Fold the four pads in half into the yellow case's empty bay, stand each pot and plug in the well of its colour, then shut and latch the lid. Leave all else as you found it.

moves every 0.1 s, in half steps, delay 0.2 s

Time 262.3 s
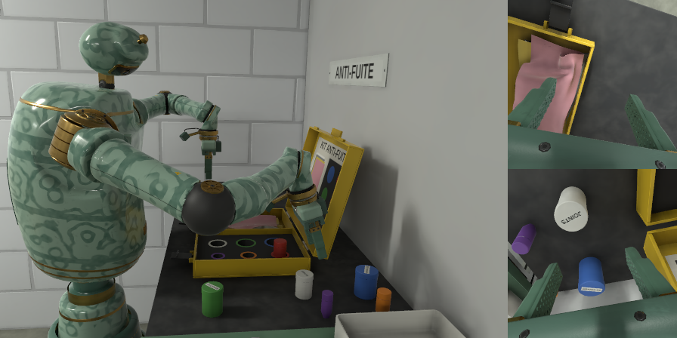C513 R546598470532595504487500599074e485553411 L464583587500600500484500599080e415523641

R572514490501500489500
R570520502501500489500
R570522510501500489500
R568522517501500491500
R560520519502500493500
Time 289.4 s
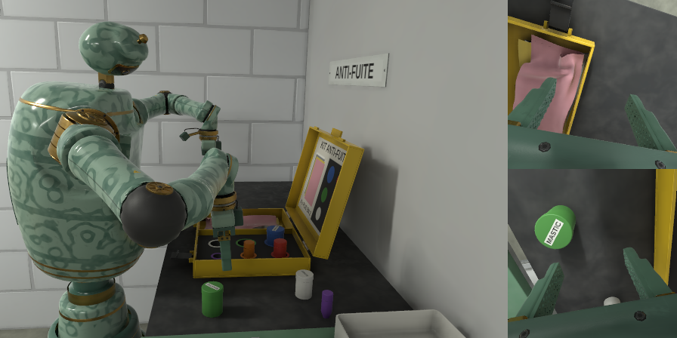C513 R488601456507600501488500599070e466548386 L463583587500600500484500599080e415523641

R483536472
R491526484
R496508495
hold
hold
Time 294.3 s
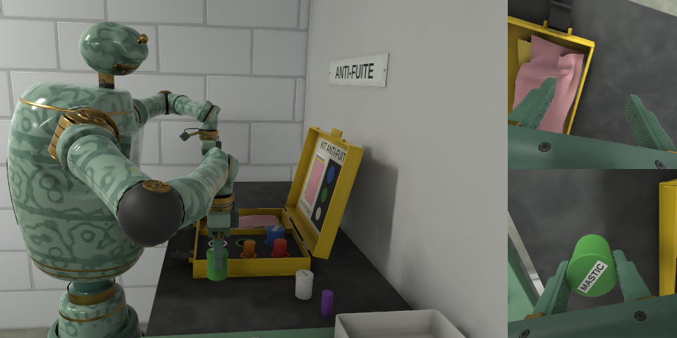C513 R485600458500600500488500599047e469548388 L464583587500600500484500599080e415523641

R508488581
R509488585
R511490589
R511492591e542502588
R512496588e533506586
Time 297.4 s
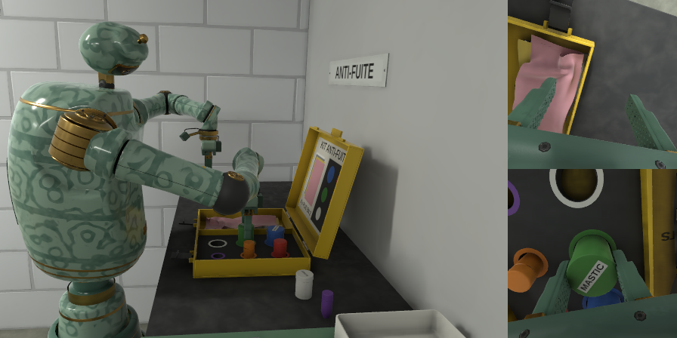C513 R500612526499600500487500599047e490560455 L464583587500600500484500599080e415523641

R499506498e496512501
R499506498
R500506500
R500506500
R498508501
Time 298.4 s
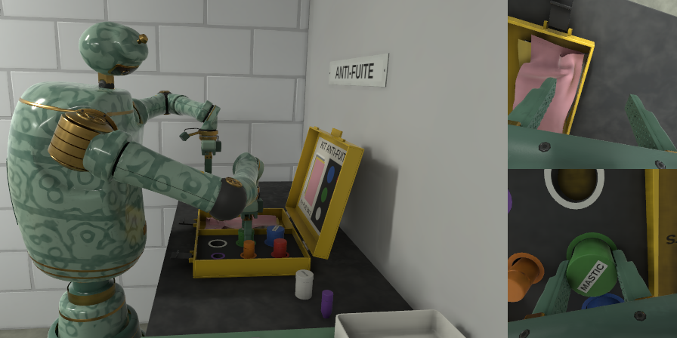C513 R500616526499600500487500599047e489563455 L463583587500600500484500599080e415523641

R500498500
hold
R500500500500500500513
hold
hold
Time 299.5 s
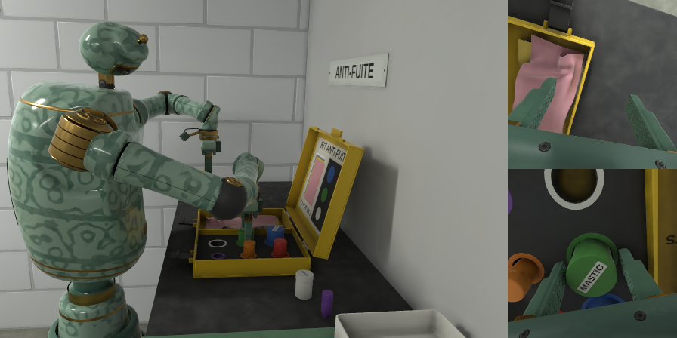C513 R500615526499600500487500599060e489562455 L464583587500600500484500599080e415523641

R500450500
R500442500
R500462500
hold
R500498500
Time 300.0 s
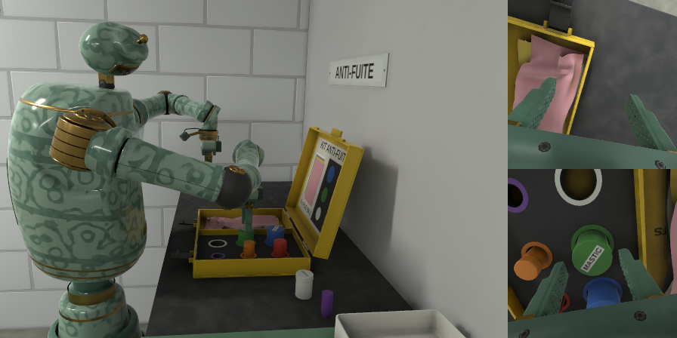C513 R500604526499600500487500599060e492554454 L464583587500600500484500599080e415523641

hold
R499498496
R505496475
R515492454
R522490441e503500447
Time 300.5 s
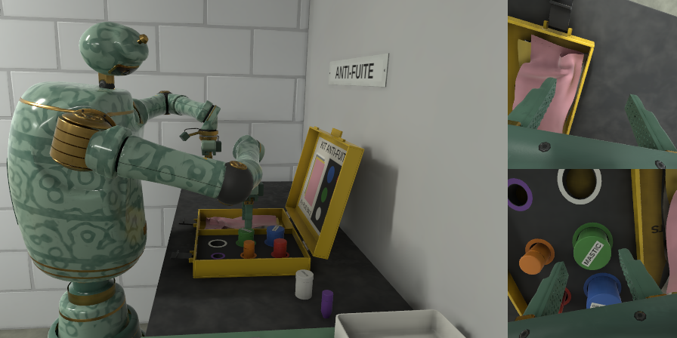C513 R500603526499600500487500599060e492554454 L464583587500600500484500599080e415523641

R522490437e499500444
R526492434499502498500e497498442
R531492430499502498503e494496441
R533494425e492498440
R539496421e489498438
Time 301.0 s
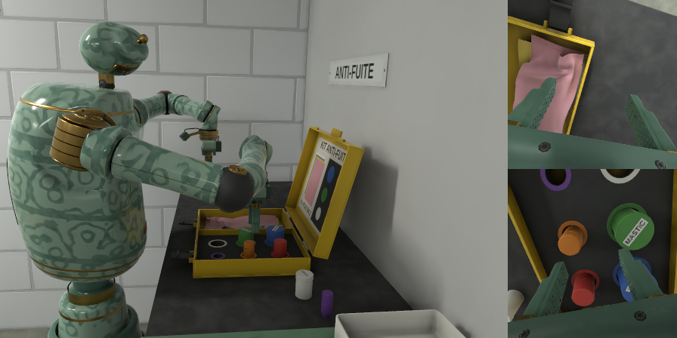C513 R506601510500600500487500599060e493553440 L464583587500600500484500599080e415523641

R544498418e486500440
R548498416e485500444
R552502417e483502453
R556504422e483504459
R554504429
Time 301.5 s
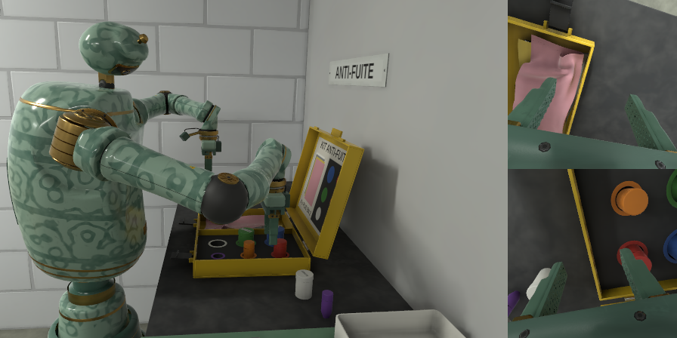C513 R519600487500600500488500599063e489553420 L463583587500600500484500599080e415523641

R550506437498500501500
R543508449
R534512460
R527526471
R520538477
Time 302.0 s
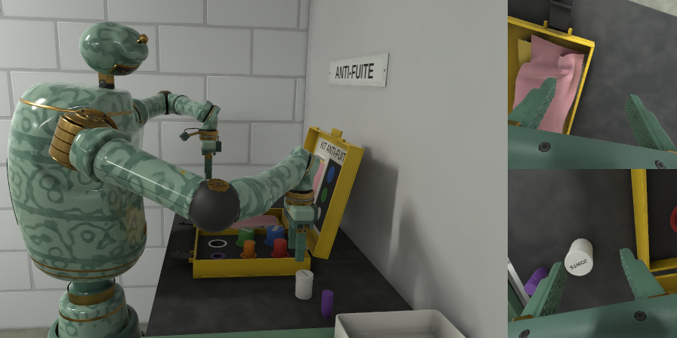C513 R533602470500600500487500599063e486554415 L464583587500600500484500599080e415523641

R511528488
R503510497
hold
hold
R498512501
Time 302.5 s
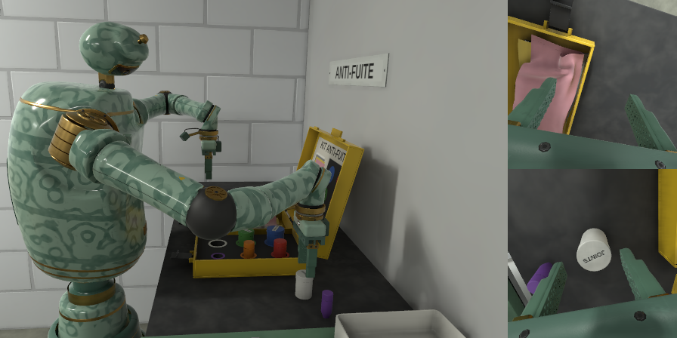C513 R537608466500600500488500599063e485557415 L464583587500600500484500599080e415523641

R498524501
R499528502
R499528502
R499528502
R498526501
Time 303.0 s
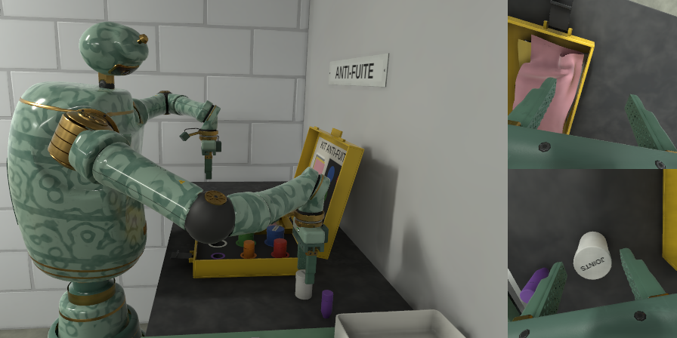C513 R537613466500600500488500599063e485559416 L464583587500600500484500599080e415523641

R499516498
hold
hold
R498498501500500500496
hold
R500498500500500500496
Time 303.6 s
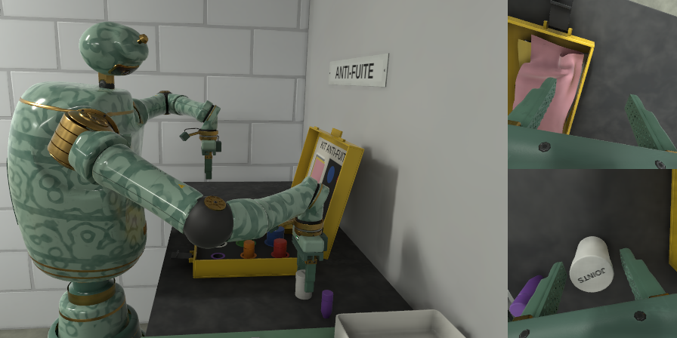C513 R537618466500600500488500599063e484562417 L464583587500600500484500599080e415523641

hold
R498500501500500500496
R498500501
R500500500500500500496
R500498500
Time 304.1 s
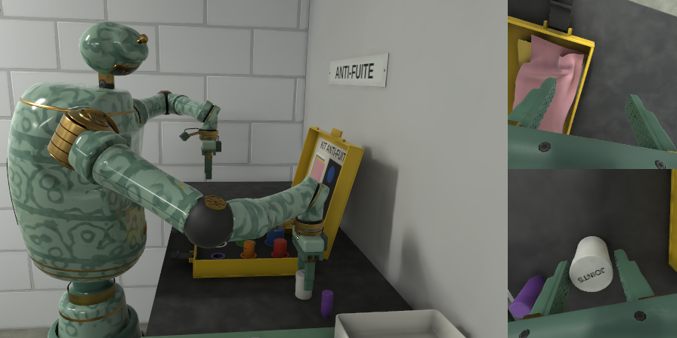C513 R537618466500600500488500599050e484562417 L464583587500600500484500599080e415523641

R500498500500500500496
hold
R498500501502500499496
hold
R500500500500500500496
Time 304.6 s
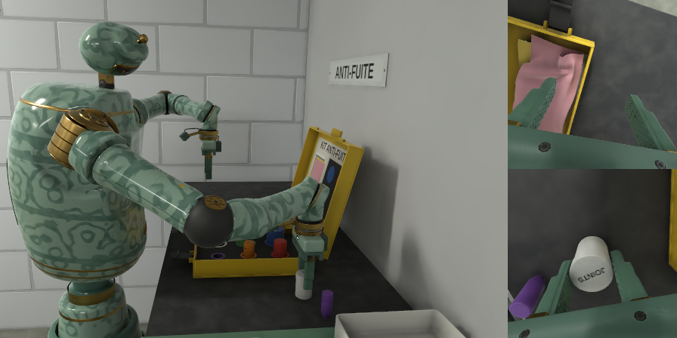C513 R537618466500600500488500599041e484562417 L464583587500600500484500599080e415523641

hold
R499500498500500500496
R499498498500500500505
hold
hold
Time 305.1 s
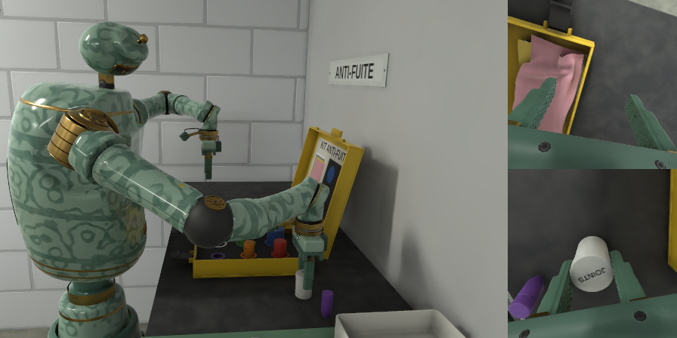C513 R537618466500600500488500599040e484562417 L464583587500600500484500599080e415523641

R498500501
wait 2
R498476501
R494454500
R490446501
R482446503500498500500
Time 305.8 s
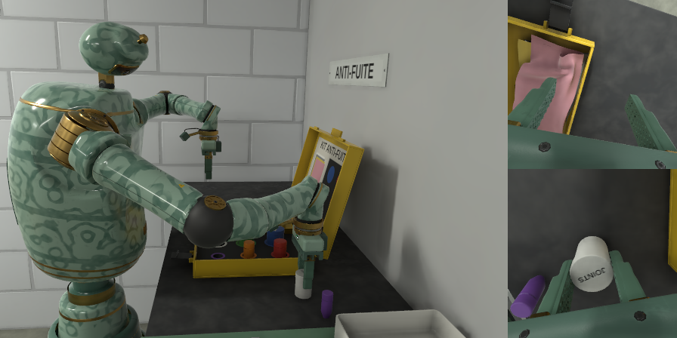C513 R536616466500600500488500599040e484561416 L464583587500600500484500599080e415523641

R473446508
R464450513
R455460518
R450472522
R446480527e498496494
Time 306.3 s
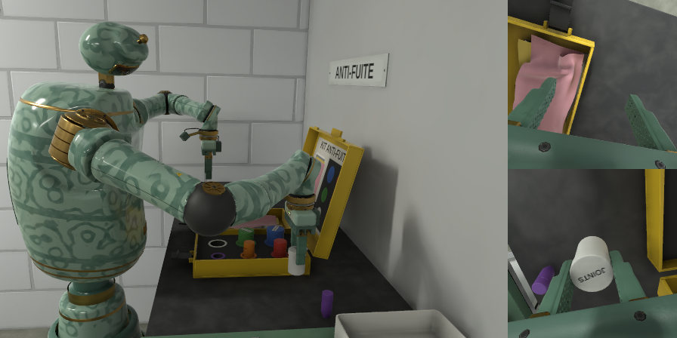C513 R530602468501600500487500599040e485553412 L464583587500600500484500599080e415523641

R439486531
R430488538
R426488546
R424490553
R428492558
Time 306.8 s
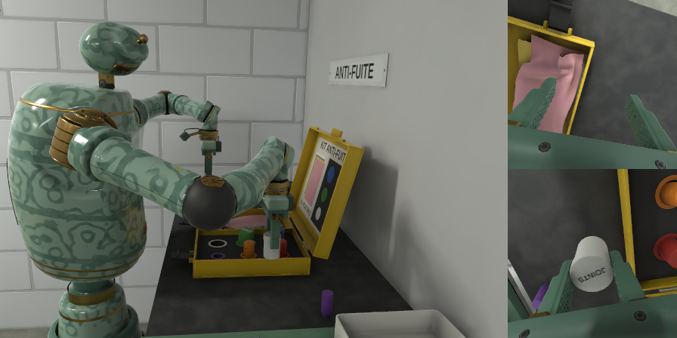C513 R515596476501600500487500599040e485551410 L464583587500600500484500599080e415523641

R435494562
R441498568e523500554
R450500574502500499500e522504564
R456502576e520502573
R460504579e518500578
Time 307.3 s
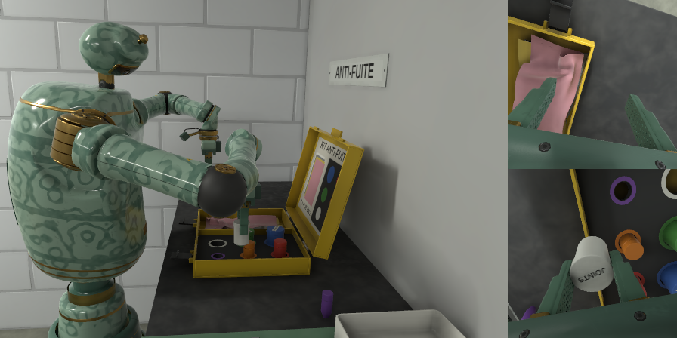C513 R496595491500600499487501599040e490548420 L464583587500600500484500599080e415523641

R457506578e514502579
R460508573e508506573
R467510562e502508566
R474512550e497510553
R478516538e495514539
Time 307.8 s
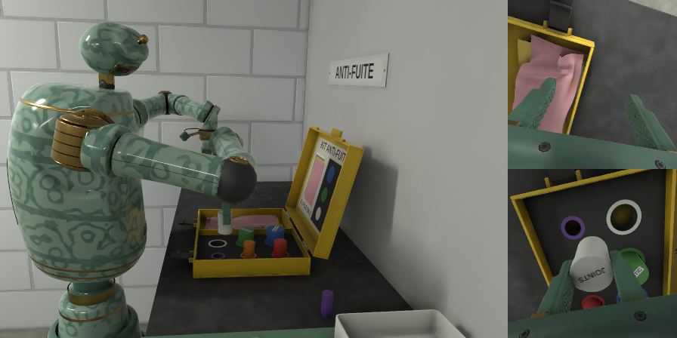C513 R484596512500600499487501599040e494549442 L464583587500600500484500599080e415523641

R485522527e494520527
R491532519
R493546512
R494550508
R497532503
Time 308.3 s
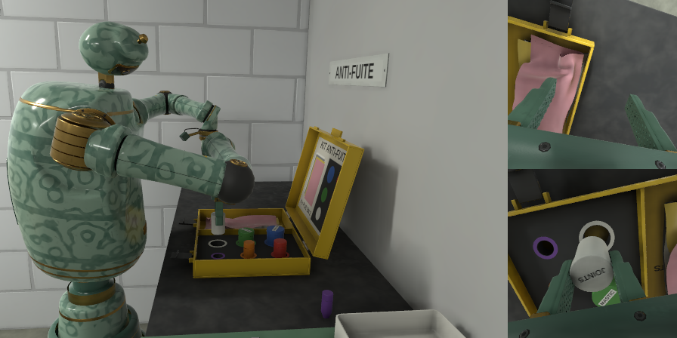C513 R479602522500600500487500599040e493553452 L464583587500600500484500599080e415523641

R498510501
hold
hold
hold
R500502500
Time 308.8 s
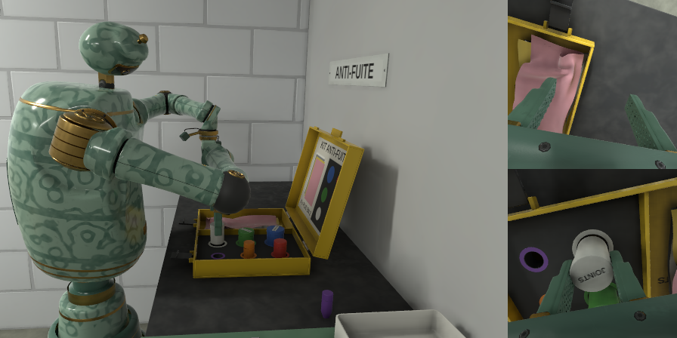C513 R478610523500600500487500599040e491558453 L464583587500600500484500599080e415523641

R500504500
R500504500
R500506500
R500508500
R500508500
R500508500
